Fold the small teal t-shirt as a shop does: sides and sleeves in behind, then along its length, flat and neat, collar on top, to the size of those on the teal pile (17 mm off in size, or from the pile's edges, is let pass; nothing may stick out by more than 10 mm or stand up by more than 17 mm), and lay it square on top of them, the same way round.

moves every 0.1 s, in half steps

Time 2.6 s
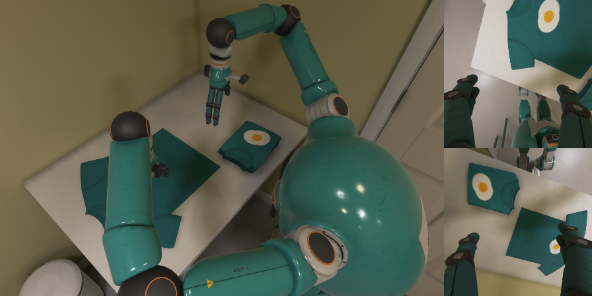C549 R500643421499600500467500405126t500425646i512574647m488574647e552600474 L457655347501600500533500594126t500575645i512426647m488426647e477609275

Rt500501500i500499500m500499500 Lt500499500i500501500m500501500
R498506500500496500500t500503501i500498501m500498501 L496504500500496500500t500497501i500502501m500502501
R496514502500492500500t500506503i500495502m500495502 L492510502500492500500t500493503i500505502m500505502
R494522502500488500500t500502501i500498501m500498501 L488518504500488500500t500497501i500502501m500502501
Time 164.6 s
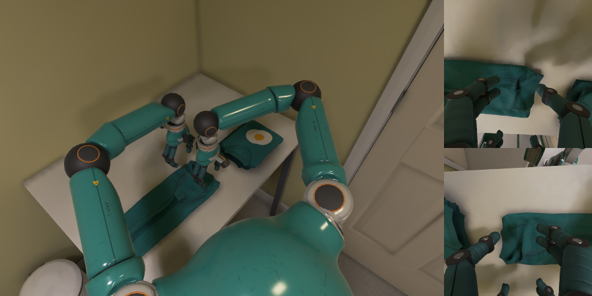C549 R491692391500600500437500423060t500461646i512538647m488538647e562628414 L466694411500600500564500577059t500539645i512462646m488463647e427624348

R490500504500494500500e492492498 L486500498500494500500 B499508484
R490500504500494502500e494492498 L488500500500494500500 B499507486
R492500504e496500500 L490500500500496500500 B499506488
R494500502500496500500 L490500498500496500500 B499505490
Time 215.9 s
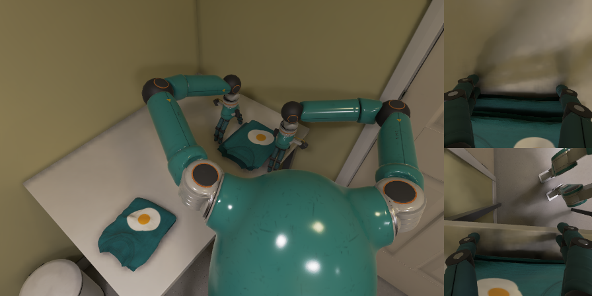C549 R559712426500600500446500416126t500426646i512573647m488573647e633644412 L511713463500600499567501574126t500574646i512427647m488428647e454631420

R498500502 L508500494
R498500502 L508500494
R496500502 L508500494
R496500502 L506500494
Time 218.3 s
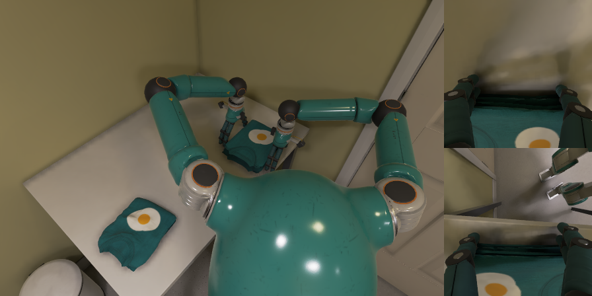C549 R556712427500600500446500416126t500426646i512573647m488573647e630644413 L515713459500600499567501574126t500573645i512427647m488428647e456631421

hold
hold
R502498498 L498498502
R506498496t500499500 L494498504
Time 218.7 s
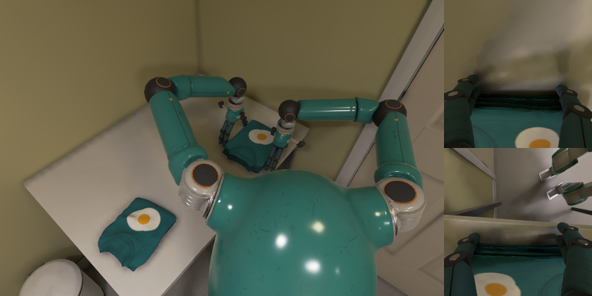C549 R557711427499600500446500416126t500427645i512573647m488573647e630644413 L515713459500600499567501574126t500574645i512427647m488428647e455631421

R508496494 L492496506e500492498
R508496492 L492494506t500499500
R506492494 L494490504
R502486498 L496486502
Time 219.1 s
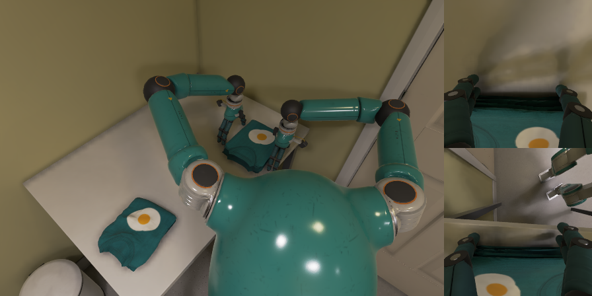C549 R558710426499600500446500416126t500426645i512573647m488573647e632644412 L514712460500600499567501574126t500573646i512427647m488428647e455629420

R500474500 L498474502
R500464500 L500464500
R500456500 L500456500
R500452500t500501501 L500454498t500499500i500502500m500502500
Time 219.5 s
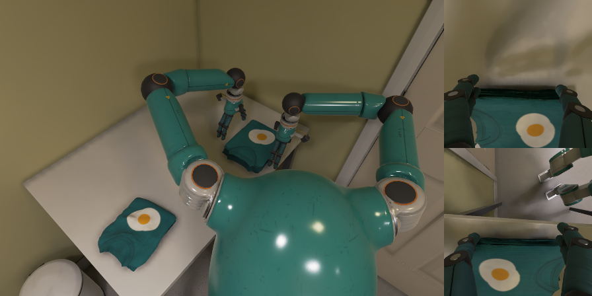C549 R558702426499600500446500416126t500426645i512573647m488573647e632640412 L513703460500600499567501574126t500573646i512428647m488428647e454626419

R498454498t500505502i500497501m500497501 L500454498502498500500t500496501i500502501m500503501
R494458498500502498500t500504500i500497500m500497500e494468498 L498458494500496500500t500497500i500502500m500503500
R486462498500504498500t500504500i500496500m500495500 L496462488500496500500t500498500i500501500m500501500
R478466496500506500500t500503499i500497499 L494468482500494500500t500493502i500506501m500506501
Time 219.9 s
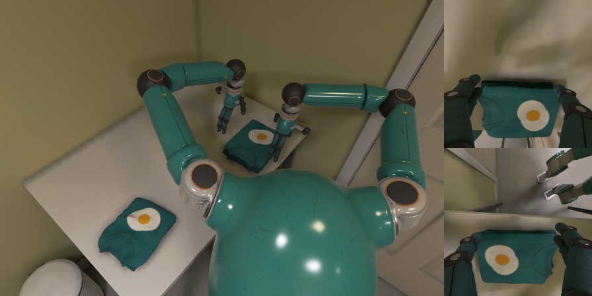C549 R556693425500600500444500417121t500431646i512569647m488568647e631633411 L513694458500600500565500576122t500569646i512430647m488431647e453622417

R472470492t500503499i500496499m500496499 L492472474500494500500t500498499i500501499m500502499
R468470490500504500500t500503500i500496500m500496500 L492470470500494500500t500497499i500503499m500504499
R466474490500504500500t500503500i500495500m500496500 L492474468500494500500i500502499m500503499
R464476492500504500500t500503500i500495500m500495500 L492476470t500498500i500504500m500504500
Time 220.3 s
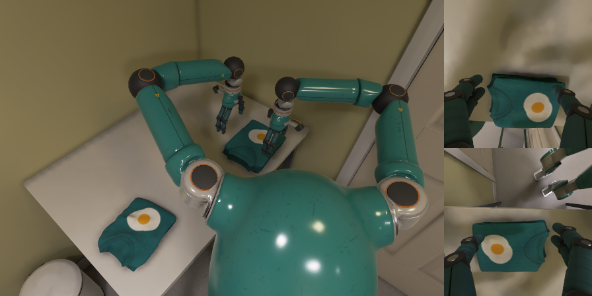C549 R549686423500600500442500419112t500435646i512564647m488564647e625630413 L511688452500600500561500579113t500566645i512434647m488436647e448619413

R468480492500504500500t500503500 L492480472500496500500t500497500i500504500m500504500
R474484494t500503500 L494484474t500497500i500504500
R484490496t500502501i500497501m500498501 Lt500495501i500504501m500505501
Rt500507501i500493501m500494501 L500498496t500489502i500509502m500510502
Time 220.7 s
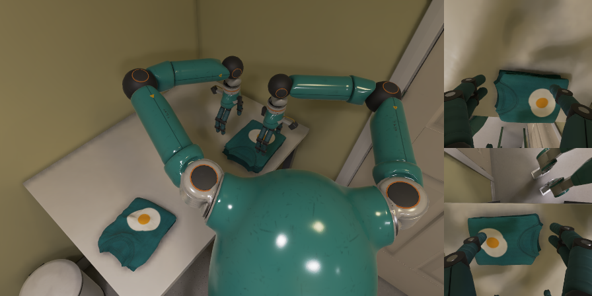C549 R544683422500600500441500420106t500438646i512560647m488560647e619628413 L510685448500600500560500580106t500562646i512439647m488440647e445617411

Rt500499500i500499500m500499500 Lt500500501i500501500m500502500
Rt500503500i500498500m500497500 L500500500t500496500i500504500m500504500
R498500498t500498499i500502499m500502499 L498500498t500503499i500498499m500496499
R486500490t500503500i500499500m500499500 L488500486500498500500t500500499i500500499m500500499
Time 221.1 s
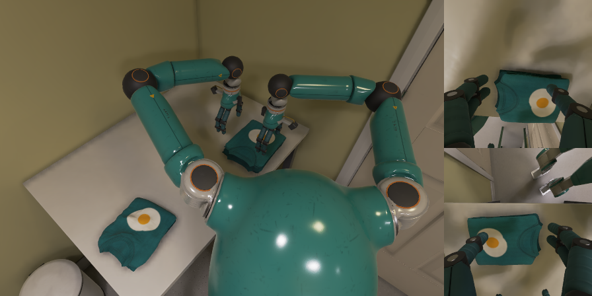C549 R544683422500600500441500420100t500440646i512557647m488557647e619628414 L510685447500600500560500580098t500558646i512442647m488444647e445617411

R472500480t500502499 L476500474498498500500i500500499m500498499
R460500472498500500500t500504500i500498500m500498500 L466500466t500497500i500501500m500502500
R456500470498498502500 L462502462498498502500t500497500i500502500m500502500
R452502467498498502500t500504500i500498500m500498500 L460502458498498502500t500497500m500503500
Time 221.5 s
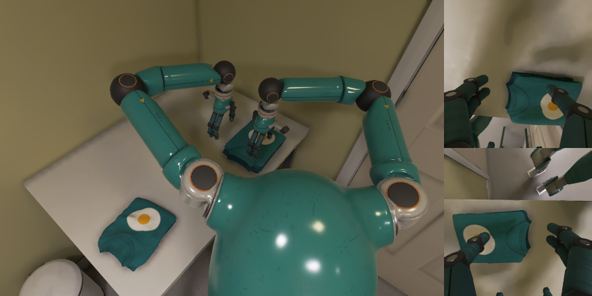C549 R536684417500600499441499419096t500443646i512556647m488556647e612628414 L503685441499600499559501581096t500557646i512443647m488444647e438617405

R450502465498498502500t500510501i500493501m500493501e452494503 L458500456498498502500t500492500i500506500m500507500
R446500463496498502500t500502500i500496500m500496500 L451502453496498502500t500497500i500504500m500503500
R442500461i500499500m500499500 L449502451t500498499i500504500m500505500
R440502459498498502500t500507500i500493500m500494500 L449502451496498502500t500500499i500504500
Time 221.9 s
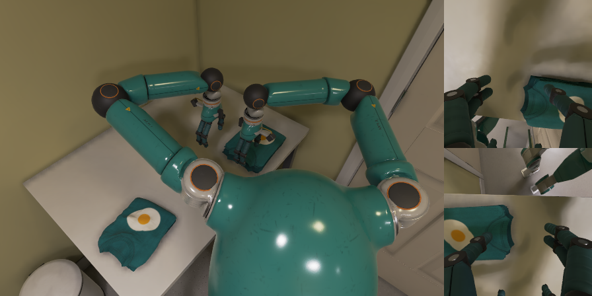C549 R523684407499600497442497419088t500447646i512552647m488552647e601627414 L492685429498600497558503582086t500552646i512448647m488450647e429618396

R440502459498498504500t500501499i500497499m500497499 L449502451t500499500i500504500m500505500
R440502459496498504500t500502499i500497499 L447504449496498502500t500497500i500504500m500504500
R438502457t500501499i500496499m500496499 L445502449496498504500t500496500i500504500m500505500
R436502457498498502500t500502500i500495500m500495500 L443502449496498504500i500504500m500505500
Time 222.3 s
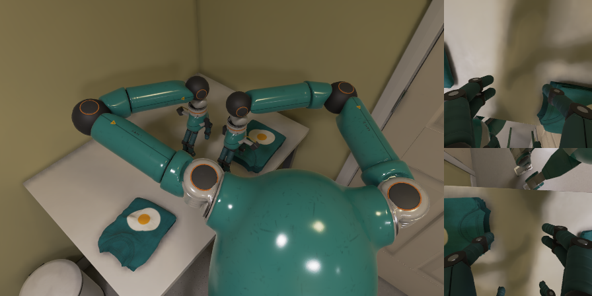C549 R509684397497600495443494418078t500451645i512546646m488547646e587628413 L480686417496600495556506582079t500549645i512452647m488455647e420621383

R436502457498498502500t500506500i500495500m500495500 L443504449496498502500t500493500i500504500m500505500
R440504459496498502500t500503500i500495500m500495500 L445504449496498502500t500492500i500505500m500505500
R440504459496498504500t500507500i500495500m500495500e442494477 L445504451t500490500m500505500e471528424
R440504459t500507500i500495500m500495500e444492473 L445506453498498502500i500505500m500505500e477532422
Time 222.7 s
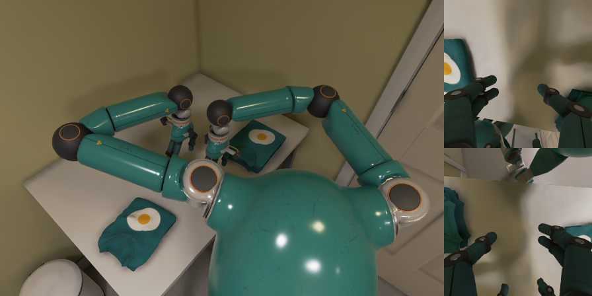C549 R495685388495600492445491417067t500457645i512541646m488541646e574628408 L468687406496600493555508583064t500540645i512457647m488460647e412625366

R440506461500498502500t500505500i500495500m500495500e444502473 L448508455498498502500i500505500m500505500
R442508461498498502500t500505500i500495500m500495500e442508471 L445508453496498502500t500496500i500505500m500505500
R446508465t500505500i500495500m500495500e452502471 L452508459t500495500i500505500m500505500
R460506474t500505500i500495500m500495500e462504476 L464508470498500502500i500505500m500504500
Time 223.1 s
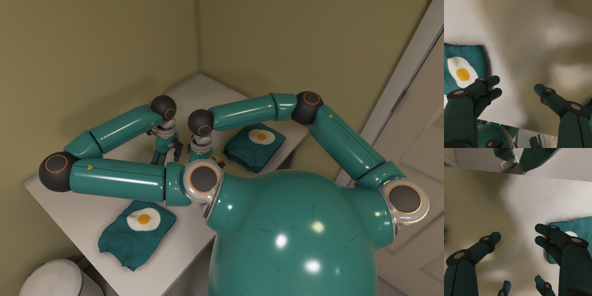C549 R483687380495599491446490417055t500464645i512535646m488536646e561629402 L457688397495599491554510583054t500535646i512463647m488466647e409632348

R474504482t500502500i500499500m500499500e476504484 L474504480i500505500m500503500e498532470
R480504486498500502500t500508499i500494499m500494499e482504488 L480504484t500498500i500502500e496566482
R480504486t500502500i500498500m500498500 L482504486t500493499i500505499m500505499e496582486
R478506484t500505500i500496500m500496500 L480506484498498500500t500498500i500504500m500503500e502588488
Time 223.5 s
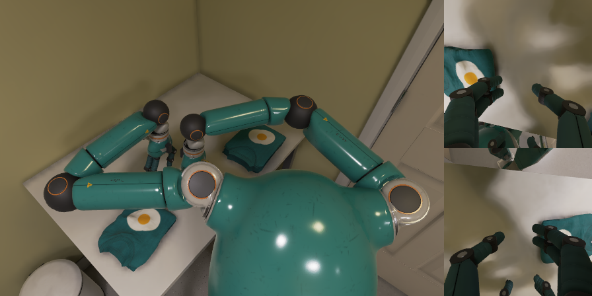C549 R479688377494599490446489417046t500469645i512531646m488532646e556630398 L453689394494599491554511583048t500532645i512466647m488468646e409644342

R468506480500498502500t500500501 L472508476t500497500i500503500m500503500e512590482
R460510474498498502500t500504500i500497500m500497500 L464512472t500494499i500506499m500505499e514564460
R460510472t500502500 L464512472498500502500t500499500i500501500m500501500e509514450
R464510474t500505499i500497500m500497500 L466510472t500495499i500504499m500504499e505460438
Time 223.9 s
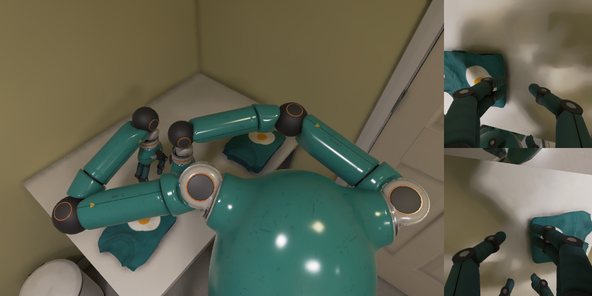C549 R470690371494599489446488416041t500471645i512529646m488529646e549631393 L444692387494599489554512584038t500527645i512471646m488473646e411657334

R474506482t500509498i500493499m500493499 L474506480498498502500t500501501i500502501m500501501
R484506488t500502500i500499500m500499500 L484504486t500497500i500502500m500502500e506434462
R486504492498500502500t500506499i500495499m500495499 L488502492t500502501m500500501e506422464
R488502492t500496501i500501501m500501501 L490502490t500501500i500501500e512418470
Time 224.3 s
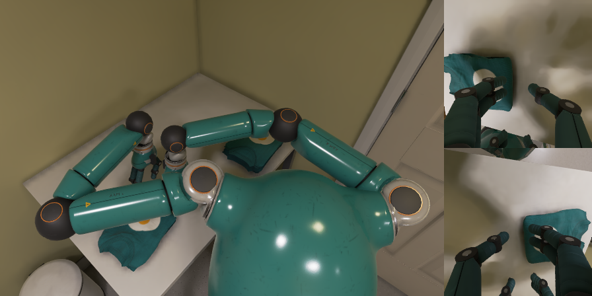C549 R466691368493599489447487417031t500477644i512524646m488525646e545632388 L441692384494599489553513584035t500526645i512473646m488474646e412643324

R488502492 L488504492e520404474
R488504492t500497501i500501501m500500501 L490504494t500499500e524404486
R482506488500498500500 L496502496500502502500t500496499i500502499m500503499e512456496
R480506488m500499500 Lt500499500i500501500m500501500e502498500
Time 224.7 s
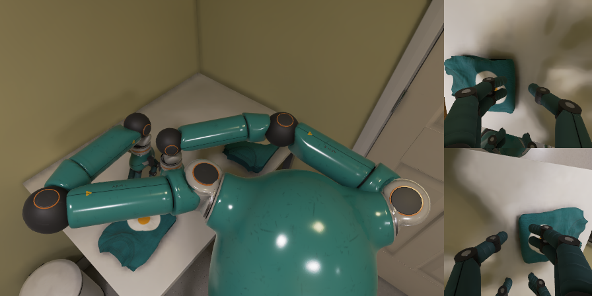C549 R463692366493599488447487416034t500474645i512525647m488525647e542633385 L439693383493599489553514583033t500525645i512474646m488475646e415627321

R486504492e490494484 L498502500500500500500
Re500494496
hold
hold
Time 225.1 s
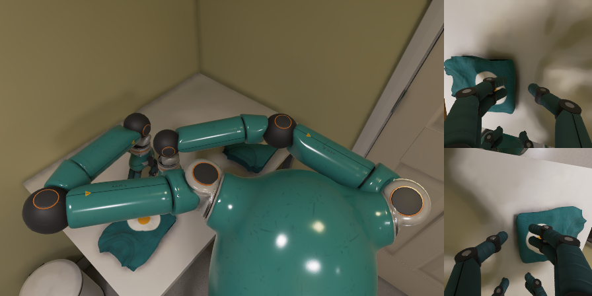C549 R462692365493599488447486416034t500474645i512525647m488525647e540633383 L439693383493599488553514584034t500526645i512475646m488475647e415627321

L500500500
R504500504 L504498506 B499500502
R508500510500502500500 L510498512500502500500 B498501506
R512500518500504500500 L514500520500504500500 B497502509
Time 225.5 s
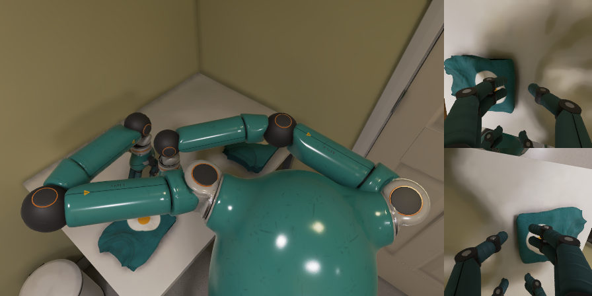C549 R462692365493599488447486416034t500474645i512525647m488525647e541633384 L440693383493599488553514584034t500526645i512475646m488475647e414627321

R514500522500506500500 L516502526500506500500 B496503512
R518502528500506500500 L520500532500506500500 B494504515
R522500532500506500500 L524498538500506500500e485502556 B493504517
R524500534500508500500 L528500540500508500500 B493504519
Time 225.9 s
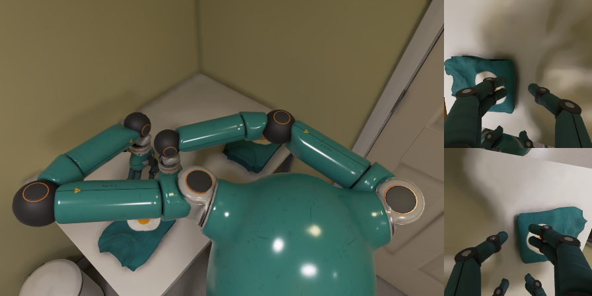C549 R462693365493599488447486416034t500474645i512525647m488525647e540633387 L439693384493599488553514584034t500526645i512475646m488475647e409626324

R526500538500510500500 L532500544500508500500 B492505521
R528500540500508500500e530494532 L535500548500508500500 B492505522
R526500538500508500500e530494532 L532500546500508500500 B492505522
R526500538500508500500e530494530 L532498546502510500500 B491505521
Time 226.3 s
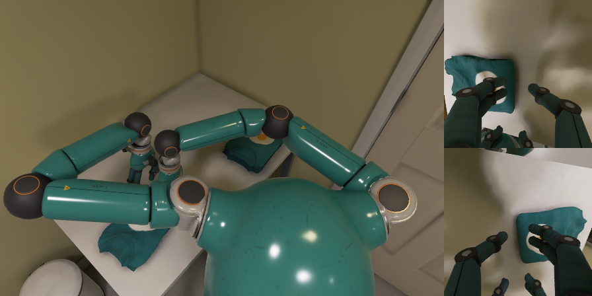C549 R462692365492599489447486416034t500474645i512525647m488525647e540632391 L439693383493599488553514584034t500526645i512475646m488475647e404625328

R526500538500508500500 L530498544502508500500 B492505520
R524500534500508498500 L528500540500508500500 B493505519
R522500532500508498500 L526502538500508498500 B493504518
R518500528500506500500 L520500534500506498500 B494503515
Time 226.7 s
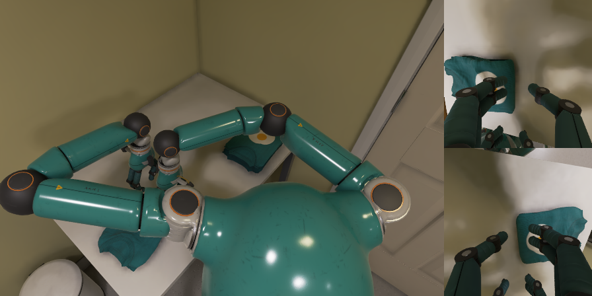C549 R462693365493599489447487416034t500474645i512525647m488525647e539632393 L439693383493599488553514584034t500526645i512475646m488475647e400625330

R516500522500504500500 L518498524500504500500 B495503512
R512502516500504500500 L514500518 B497502509
R506502512 L506502512500502500500 B498501506
L502500506
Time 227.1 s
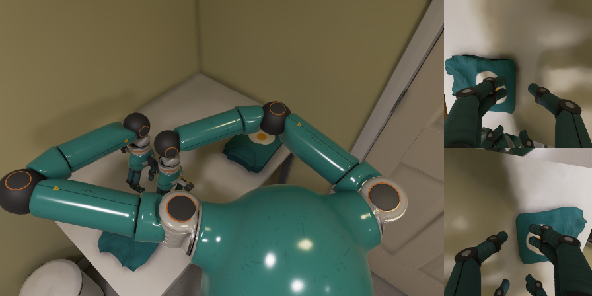C549 R462693365493599489447486416034t500474645i512525647m488525647e538632395 L439693383493599488553514584034t500526645i512475646m488475647e399625330

hold
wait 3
L500500500
hold
hold
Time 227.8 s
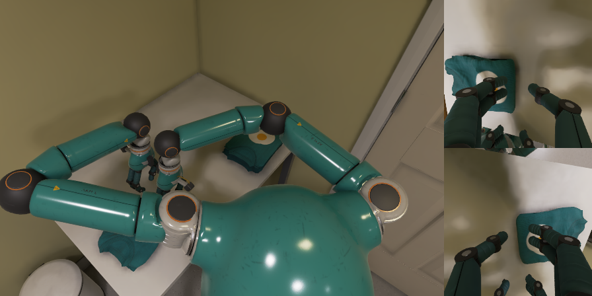C549 R462693365493599489447486416034t500474645i512525647m488525647e538632395 L439693383493599488553514584034t500526645i512475646m488475647e399625330

R498510498 L496512496i500501500m500501500
R494522496498500500500t500501500i500499500m500499500 L490524490i500501500
R492530494498500502500 L486530486498500502500t500496499i500503499m500503499
R492532492498500502500 L486534486t500501500i500499500m500501500
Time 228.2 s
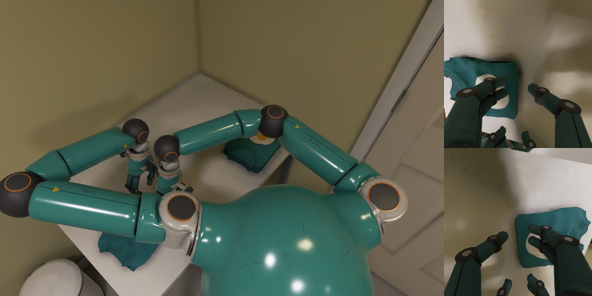C549 R461698364492599488448485416033t500475645i512525647m488524647e537635394 L437698381492599487553515584031t500524645i512476646m488476646e399625329

R492534492498500502500i500499500m500499500 L488536486498500502500t500497500i500502500m500503500
R494534496498500502500 L488536488498500502500t500500501i500501501m500500501
R496534496496500502500t500504499i500497499m500497499 L492534492498500502500t500497500i500502500m500502500
R498530498t500501500i500499500m500499500 L496532498498500502500t500501500i500501500m500499500
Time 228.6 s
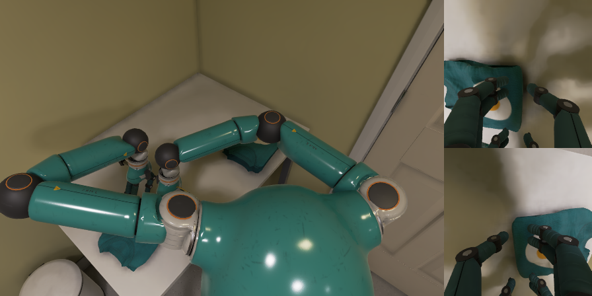C549 R460705363491598485448483417029t500477645i512523646m488523646e537640394 L435706379491599486553517583029t500523645i512477647m488477647e399626328

R500526500 L498528498t500501500
R500524500 L500524500m500499500
R500522500 L500520500
R500518500e496506498 L500518500
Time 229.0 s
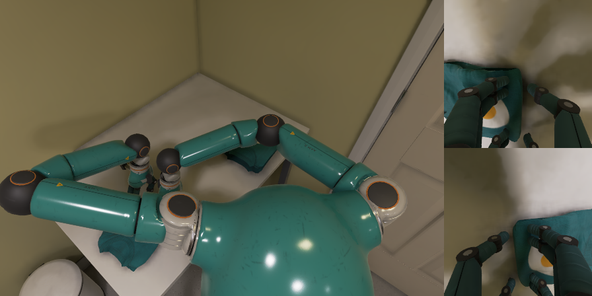C549 R460710363491598485448483417030t500477645i512523647m488523647e537643394 L435711378491598485552517583030t500524645i512477646m488477647e399627331

R500514500e498500498 L500514500
R500510500 L500510500
hold
hold
Rt500499500 Lm500501500
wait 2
Rm500501500 Lt500502501
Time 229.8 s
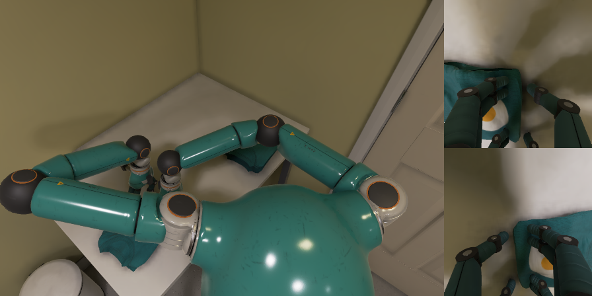C549 R460712363490598485448482417030t500476645i512523647m488523646e536644394 L435712379490598486552517583030t500523645i512477646m488476647e399627331

Ri500499500m500500501 Lt500501501
R498502500498500500500t500502500i500498500m500499500 L498506498498500500500t500499500i500502500m500502500
R498502498496500502500t500506499i500495499m500495499 L498504498496500502500t500494499i500505499m500505499
R498502496496500502500t500512496i500491497m500491497 L498504496494500502500t500488496i500509497m500510497
R498502496496500502500t500518493i500486495m500486495 L498504496494500502500t500482493i500515495m500515495
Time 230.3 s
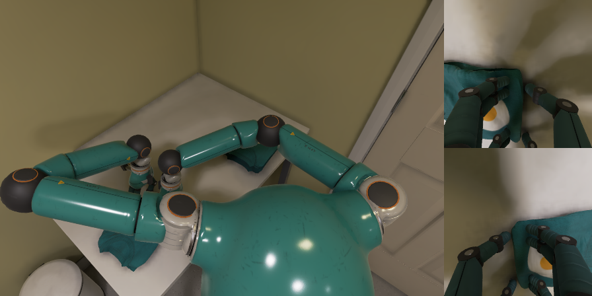C549 R459712363489598483448480417021t500481644i512519646m488519646e537644395 L434713378490598483552520583022t500518644i512480646m488480646e399627332

R498502498494500502500t500515494i500487496m500487496 L498502496494500504500t500485494i500514496m500514496
R498502500494500504500t500512496i500489497m500488497 L498500498494500504500t500489496i500511497m500511497
R498502500494500504500t500509497i500491498m500490498 L498500498496500504500t500491497i500509498m500509498
R500502498496500502500t500507498i500493498m500491498 L498502498496500502500t500494499i500506499
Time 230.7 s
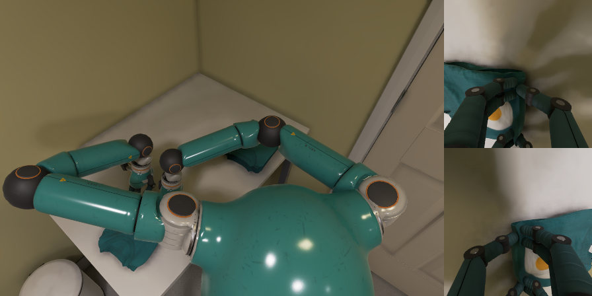C549 R459712362487597479449475418002t500492641i512511644m488511644e538646396 L434713377487597479552525582000t500506639i512491642m488491643e399627335

R500502498496500502500t500508498i500492498 L498502498494500502500m500505499
R498502498494500504500t500507498i500493498m500492498 L498502498494500504500t500497500i500504500m500504500
R498502498494500504500t500506498i500494499m500493498 L498502498494500504500t500498500i500503500m500503500
R498502496494500504500t500505499i500495499m500494499 L498502498494500504500t500500501i500501501m500501501
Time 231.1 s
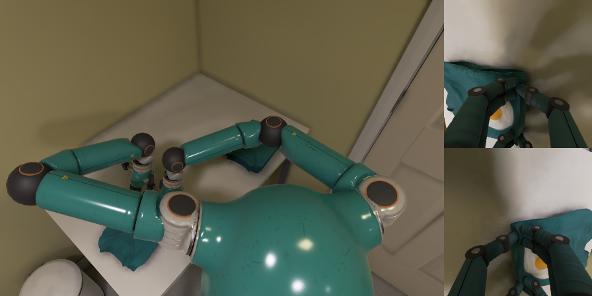C549 R459712362484596475449471419002t500491642i512510644m488510645e540648397 L434712377485596475551529581000t500506641i512493644m488493644e399628337

Rt500503499i500496499m500496499 Lt500501501i500499501m500500501
R500502498498500500500t500501500i500498500m500498500 Lt500502501i500498501m500499501
Rt500500501i500499500m500499500 L498502498498500500500t500502502i500498502m500498502
Rt500507498i500494498m500494498 Lt500495498i500503499m500503499
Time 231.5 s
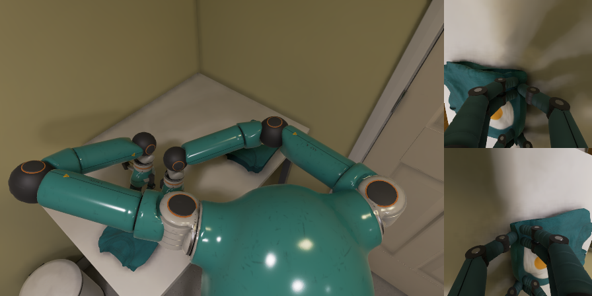C549 R458712361483595473450468420003t500490643i512510645m488510645e540649398 L434712377483595474551531580000t500509643i512492644m488492644e399628339

Rt500515493i500487495m500487495 Lt500487494i500510496m500509496
Rt500520490i500484493m500483493 Lt500481489i500515493m500514493
Rt500519489i500484492
Rt500519489i500484492m500483492 Lm500514494
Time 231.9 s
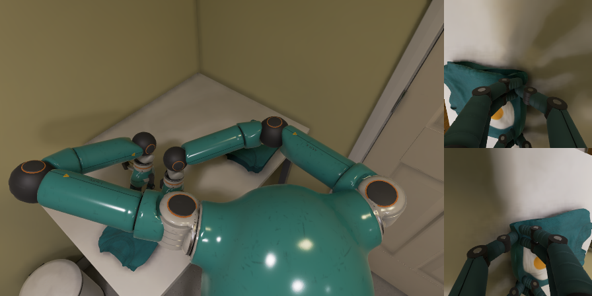C549 R458711361483595473450468420000t500492643i512509645m488509645e540649398 L434712377483595473551532580000t500503641i512499642m488494644e399628339

Lt500485492
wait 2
Lm500515493
Lt500485491i500509496
hold
R500502500
R502498500 L502498500
R504494502 L504494502
R504490504 L504490504
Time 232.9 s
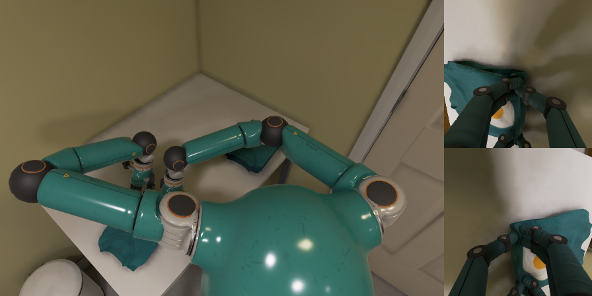C549 R459711361483595473450468420000t500492643i512509645m488509645e541648398 L434712377483595473551532580000t500503641i512500642m488493644e399628339

R506486506 L506486504
R506486506 L506484506t500485491
R506486506i500484493 L506486506
R506486504 L504488504
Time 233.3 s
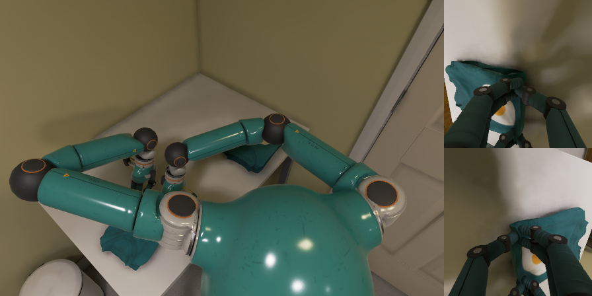C549 R460708362483595473450469419000t500492643i512508645m488508645e542647399 L435709378483595473551531580000t500503641i512500642m488494644e399628340

R504490504 L504490504
R502496502
hold
L500500500
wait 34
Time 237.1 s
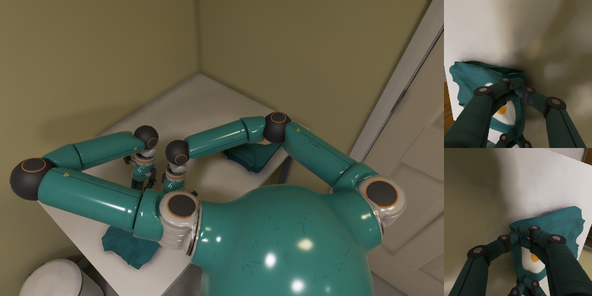C549 R461707363483595473450468420000t500493643i512507645m488508645e543646400 L436707379483595473551532580000t500503641i512500642m488494644e399628340

R506496502498502500500 L506496504
R510494504498504502500 L512494508498502502500
R514492508496504504500 L516492510496504504500
R518492508496504504500 L518492510494506504500
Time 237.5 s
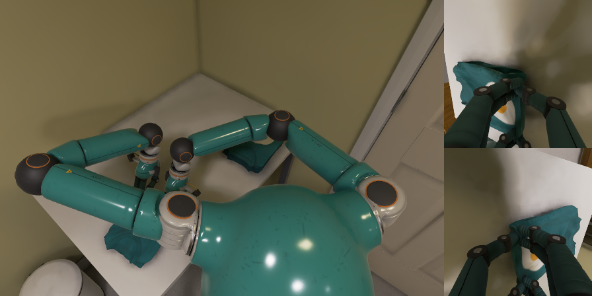C549 R463705364481594472448466422000t500493643i512507645m488508645e546646402 L439706380481594472552534579000t500503641i512500642m488494644e400628344

R520492508494506502500 L522492512494506504500
R522490508494506502500e530494520 L524492514496506504500
R526492510494506504500 L528492516494506504500e514496544
R528494510494506504500 L532492516494506504500e519494548
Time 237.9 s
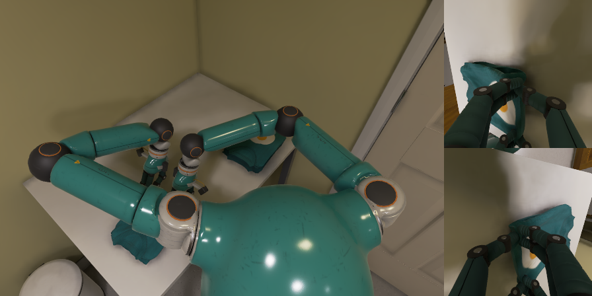C549 R468703366477592469446461425000t500493643i512507645m488508645e552646406 L444704383477592469554539574000t500503641i512500642m488494644e403629353

R530494508494506504500 L534492516494506504500e521500550
R530494508494506504500 L534494514494506504500m500516493
R530494508494506504500 L534496512494506504500
R532496508494508504500 L536496512496506504500
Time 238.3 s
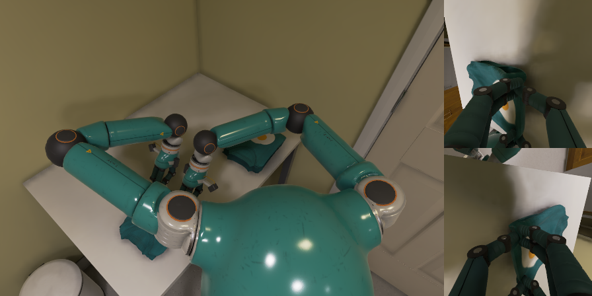C549 R474702368472590466444456430000t500493643i512507645m488508645e561647411 L452703386472590466556544570000t500503641i512500642m488494645e408629364

R532496506496506502500 L536498512496506502500t500484491
R530498506496506502500 L532498512496506502500
R524500506496504502500 L528498510496506504500
R522500504496504502500t500518490 L524500506i500509495
